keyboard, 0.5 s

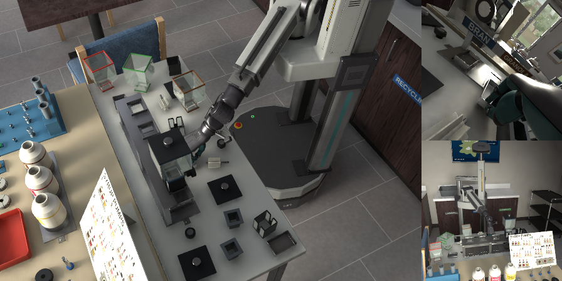R -77 1282 872, -10 99 -6, -89 -12 -44, 0, tips 15 41 121, 24 54 121, 6 54 122, -8 29 64, -17 31 57. Base. Camera 1322, -1 80 60, 100 1 0

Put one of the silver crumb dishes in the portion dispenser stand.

> d1 f10 thumb -1 -1 1 index 0 -1 0
